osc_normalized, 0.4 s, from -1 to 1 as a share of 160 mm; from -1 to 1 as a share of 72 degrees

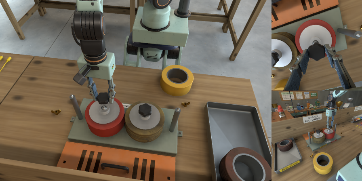R 510 -143 182, 1 -1 -100, -4 -100 1, 47. Base. Camera 909 30 729, -63 -9 -77, -15 99 1

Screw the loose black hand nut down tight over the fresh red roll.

[0.068, -0.005, -0.043, 0.000, 0.000, 0.000, 0.47, 0.000, 0.000, 0.000]
